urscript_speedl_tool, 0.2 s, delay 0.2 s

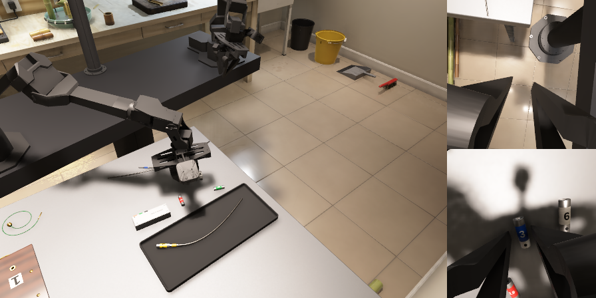R -98 646 590, 6 100 2, 95 -7 31, 22. L 5 483 906, -18 98 -10, -49 0 87, 21. Camera 659, 1 67 74, 100 -1 0

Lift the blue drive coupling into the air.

speedl(in_tool([0.002, -0.003, 0.001, 0.02, 0.01, 0.00]), a=5) # right
rq_move(255) # right
speedl(in_tool([0.000, 0.000, 0.000, 0.00, 0.00, 0.00]), a=5) # left
rq_move(174) # left
